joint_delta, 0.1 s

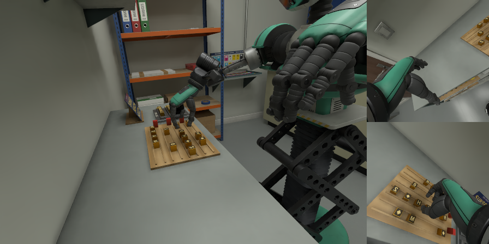R joints 72 25 -66 106 36 -92 63, 529 -8 75, 0 -1 -100, 100 5 0, 15, tips 16 26 124, 15 69 126, 6 43 74, -10 40 66, -21 39 60. L joints 79 102 -46 129 91 -75 31, 402 360 234, -1 0 -100, -100 0 1, 96, tips 15 12 123, 21 -106 124, 4 -106 125, -12 -107 122, -28 -104 102. Torso joints 234. Camera 623 563 317, -15 -91 -37, -98 19 -8

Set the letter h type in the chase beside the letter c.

R492495494493492511505501t500500500i500500500m500500500r500500499l500500500 L500500500500500501500500
